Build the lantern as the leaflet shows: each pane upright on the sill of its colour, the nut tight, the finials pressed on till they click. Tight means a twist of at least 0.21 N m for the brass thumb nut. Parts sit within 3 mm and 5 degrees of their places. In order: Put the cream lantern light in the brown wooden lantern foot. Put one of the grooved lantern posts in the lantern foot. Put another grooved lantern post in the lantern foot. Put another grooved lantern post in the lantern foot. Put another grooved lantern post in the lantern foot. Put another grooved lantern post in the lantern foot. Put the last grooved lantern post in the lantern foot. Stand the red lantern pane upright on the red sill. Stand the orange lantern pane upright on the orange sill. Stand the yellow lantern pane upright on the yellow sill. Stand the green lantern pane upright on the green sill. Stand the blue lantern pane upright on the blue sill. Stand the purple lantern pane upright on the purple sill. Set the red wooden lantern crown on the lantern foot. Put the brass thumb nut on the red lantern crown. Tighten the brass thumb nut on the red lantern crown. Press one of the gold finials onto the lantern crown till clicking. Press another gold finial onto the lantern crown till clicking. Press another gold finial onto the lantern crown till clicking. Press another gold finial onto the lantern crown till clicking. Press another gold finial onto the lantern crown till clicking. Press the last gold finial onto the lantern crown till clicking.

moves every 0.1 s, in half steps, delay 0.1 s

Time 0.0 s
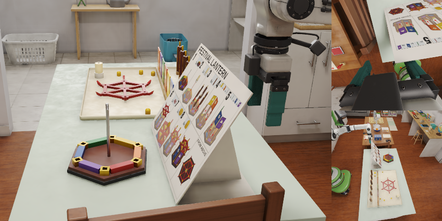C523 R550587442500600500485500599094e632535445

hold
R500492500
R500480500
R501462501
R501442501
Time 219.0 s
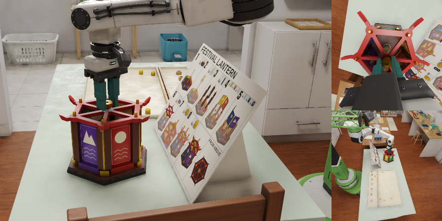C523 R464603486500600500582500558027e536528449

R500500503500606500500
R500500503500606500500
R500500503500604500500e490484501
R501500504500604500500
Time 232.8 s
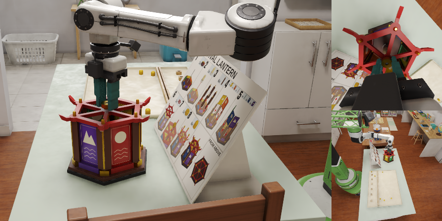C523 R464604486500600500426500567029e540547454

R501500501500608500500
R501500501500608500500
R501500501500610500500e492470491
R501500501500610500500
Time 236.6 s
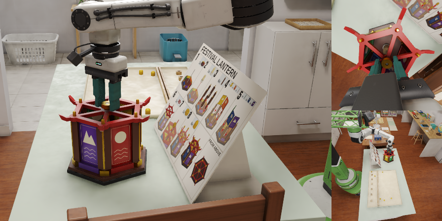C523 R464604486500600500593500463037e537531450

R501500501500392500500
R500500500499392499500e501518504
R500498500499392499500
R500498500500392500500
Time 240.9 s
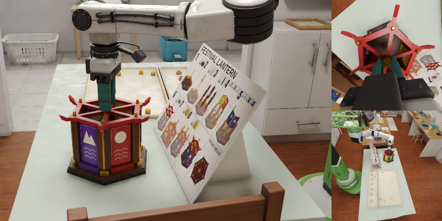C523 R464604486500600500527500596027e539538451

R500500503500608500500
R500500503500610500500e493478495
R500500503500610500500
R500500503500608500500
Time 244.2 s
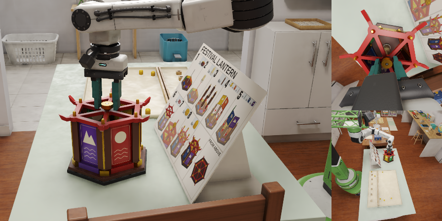C523 R464604486500600500600500493037e537532450

R500500500500392500500
R500498500500392500500
R500500500500392500500e503522506
R500500500500392500500
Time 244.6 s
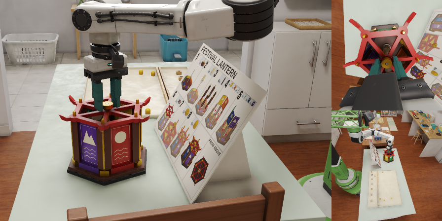C523 R464604486500600500567500574037e539538451

R501500501500392500500
R501498501500390500500e505526509
R500500500500390500500
R500500500500392500500
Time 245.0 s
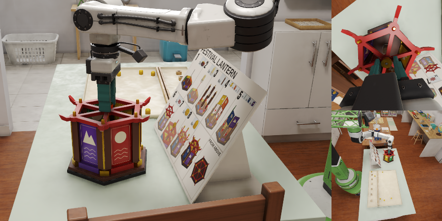C523 R464604486500600500493500600037e540544453

R500500500500392500500e502530511
R500500500500392500500
R500500500500392500500
R501498501500392500500e504532516
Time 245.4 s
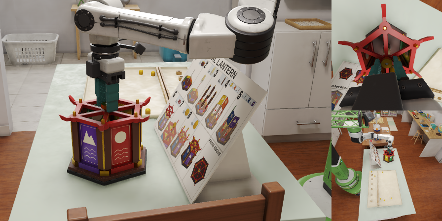C523 R464604486500600500423500564037e541551456

R500498500500392500500
R500500500500392500500e502530517
R500500500500392500500e501512507
R500500500500398500500e500506503
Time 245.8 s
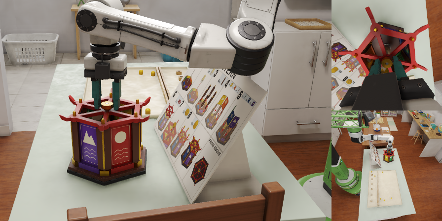C523 R464604486500600500400500499037e541556459

R500500500500436500500
R501500501500476500500
hold
R500500500500500500463
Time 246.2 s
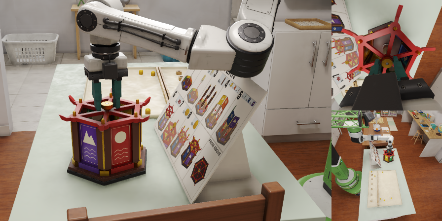C523 R464604486500600500408500461037e542557459

hold
hold
hold
hold
hold
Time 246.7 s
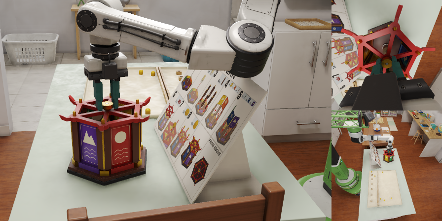C523 R464604486500600500408500461029e541558459

R501498501500508500500
R501498501500544500500
R501498501500582500500e498468483
R500498500500602500500
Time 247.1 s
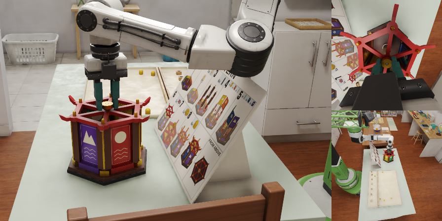C523 R464604486500600500403500474029e541557459

R500498500500606500500
R500498500500606500500e498466483
R500498500500606500500
R500498500500604500500
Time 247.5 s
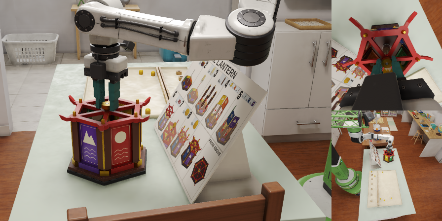C523 R464604486500600500412500548029e541549455

R500498500500604500500e493466487
R500498500500606500500
R500498500500606500500
R500498500500606500500e495470491
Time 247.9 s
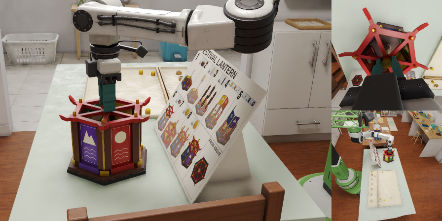C523 R464604486500600500472500596029e540542452

R499498501500606500500
R500498503500604500500
R500498503500604500500e496474493
R500498503500606500500
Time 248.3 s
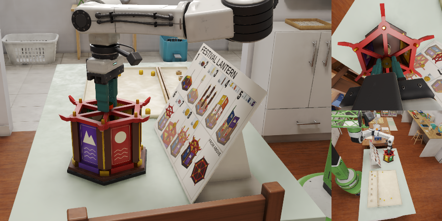C523 R464604486500600500547500588029e538537451

R501498501500606500500
R500498503500606500500e496478496
R500498503500606500500
R500498503500606500500
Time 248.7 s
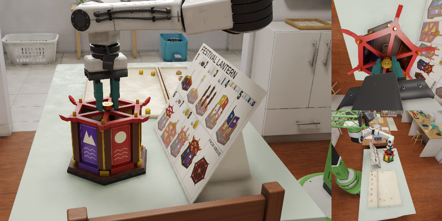C523 R464604486500600499596500529029e537532450

R500498503500606500500e496478496
R500498503501604499500
R501498501501598499500
R501498501500562500500
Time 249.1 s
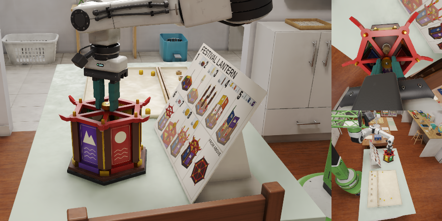C523 R464604486500600500589500454029e536528449

R501498501500524500500
hold
hold
R501498501500528500500e499490499
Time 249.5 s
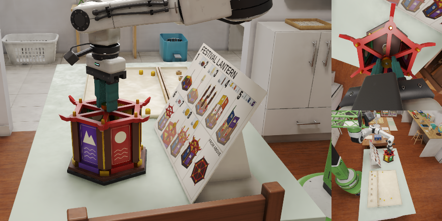C523 R464604486500600499573500431029e536527449

R501498501500550500500
R501498501500538500500
hold
R500498500500504500500
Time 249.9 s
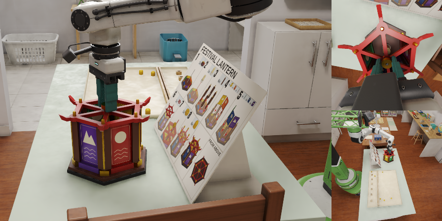C523 R464604486500600500555500416029e535526449

hold
hold
R500498500500528500500
R500498500500550500500
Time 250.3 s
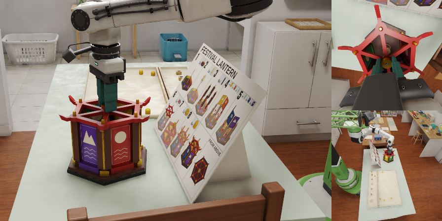C523 R464604486500600500554500416029e535526449

R499498501500538500500
hold
hold
hold
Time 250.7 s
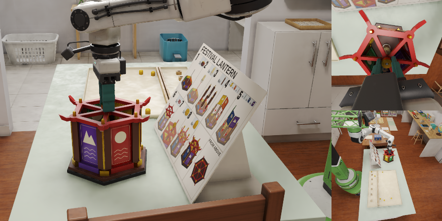C523 R464604486500600499532500405028e535525449

R501498501500526500500e497492500
R501498501500550500500
R501500501500538500500
hold
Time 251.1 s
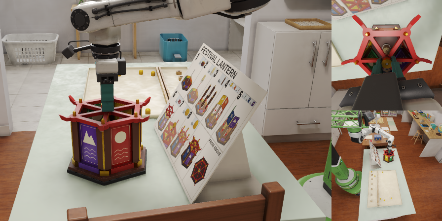C523 R464604486500600499514499401027e535524449

hold
hold
R499500501501502499512
hold
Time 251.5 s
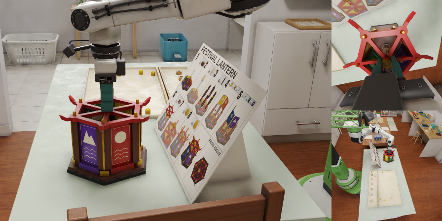C523 R464604486500600499509499400027e535524449

hold
hold
hold
hold
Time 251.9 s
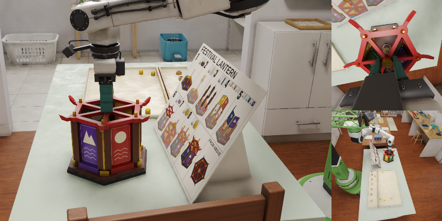C523 R464604486500600500508500400039e534524449

hold
hold
R501482499e506498497
R501464501500502500492e512496495
R504444507500512500500e510498496
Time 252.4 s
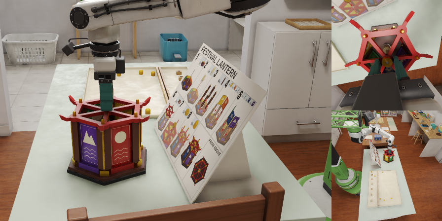C523 R464602486500600500508500400039e535524449

R505436517500522500500e506496497
R510444537500530500500e500502500
R515464557500534500500e486498505
R520488577500538500500
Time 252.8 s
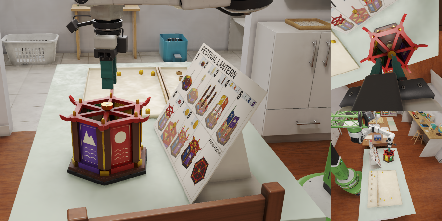C523 R466590494500600500487500401031e535523449

R523508587500538500500
R527524594500534500500
R527534597500532500500
R527540597500532500500
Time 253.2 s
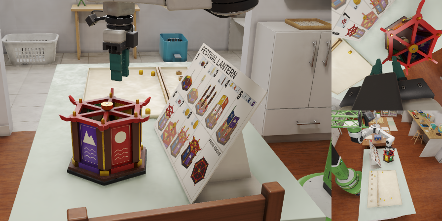C523 R471593511499600500464500407031e530525451

R527544594500532500500
R533546592500530500500e446526536
R537546591501530499500
R540546588501532499500
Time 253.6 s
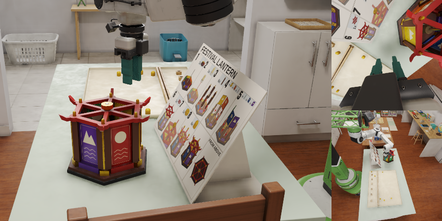C523 R477603531499600500444499417031e519532458

R543546585500534500500
R551548581500534500500
R558548577500534500500
R564546572500536500500
